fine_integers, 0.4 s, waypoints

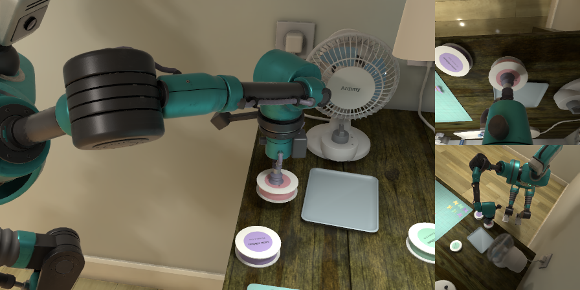R 527 -270 51, 0 0 -100, 31 95 0, 0. Camera 240 -829 521, 27 80 -54, 95 -32 -1
52698,-26992,5123,4882,31004,5,0

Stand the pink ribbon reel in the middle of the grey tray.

58121,-28437,5466,4896,31001,-15,0
